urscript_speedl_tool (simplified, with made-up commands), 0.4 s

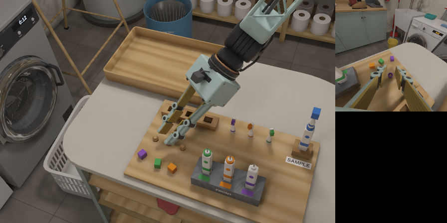R -63 890 634, -63 71 -31, -45 0 90, 33. Camera 1839, -6 78 62, 100 8 0

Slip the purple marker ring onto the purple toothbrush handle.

speedl(in_tool([-0.028, -0.001, 0.028, 0.00, 0.00, 0.00]), a=5)
rq_move(208)
